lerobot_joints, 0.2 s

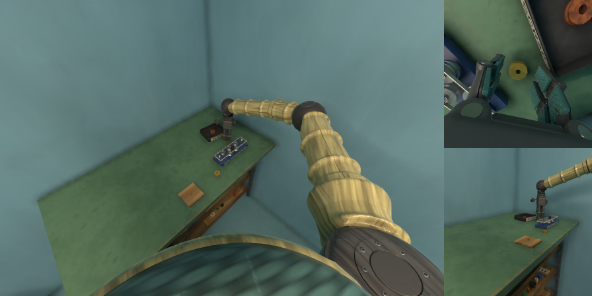R joints 79 39 76 60 93 68 -39, 916 -389 41, 0 1 -100, 87 -49 -1, 56. Torso joints 847. Base. Camera 126 -31 846, 63 -26 -73, -37 -93 0
{"j1.pos": 78.9, "j2.pos": 38.7, "j3.pos": 76.2, "j4.pos": 59.7, "j5.pos": 93.3, "j6.pos": 67.8, "j7.pos": -39.3, "grip.pos": 50, "t1.pos": 847.4, "forward.pos": 0.0, "left.pos": 0.0, "turn_left.pos": 0.0}

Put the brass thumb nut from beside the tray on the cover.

{"j1.pos": 77.8, "j2.pos": 38.0, "j3.pos": 76.0, "j4.pos": 58.5, "j5.pos": 93.3, "j6.pos": 66.7, "j7.pos": -39.7, "grip.pos": 50, "t1.pos": 847.5, "forward.pos": 0.0, "left.pos": 0.0, "turn_left.pos": 0.0}
